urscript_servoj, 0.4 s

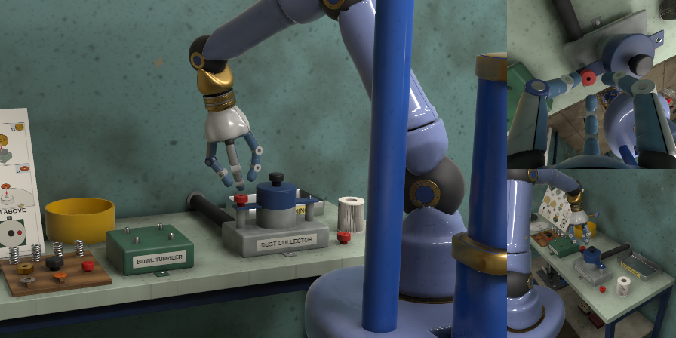R joints -50 20 -19 99 -7 69 173, 433 187 144, 2 -26 -97, -75 -64 16, 33, tips 0 -25 147, 22 12 146, -21 12 146. Torso joints 441. Base. Camera -1069 747 521, 91 -36 -22, -36 -93 1
servoj([-0.8685, 0.3507, -0.3354, 1.7266, -0.1269, 1.2094, 3.0152])
rq_move(195)
set_thumb([0.000, -0.025, 0.147])
set_index([0.022, 0.012, 0.146])
set_middle([-0.021, 0.012, 0.146])
set_torso([0.441])
set_base([0.000, 0.000, 0.0000])

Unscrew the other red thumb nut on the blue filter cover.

servoj([-0.8628, 0.3882, -0.3316, 1.7828, -0.1202, 1.1167, 3.0232])
rq_move(209)
set_thumb([0.000, -0.020, 0.147])
set_index([0.018, 0.010, 0.146])
set_middle([-0.017, 0.010, 0.146])
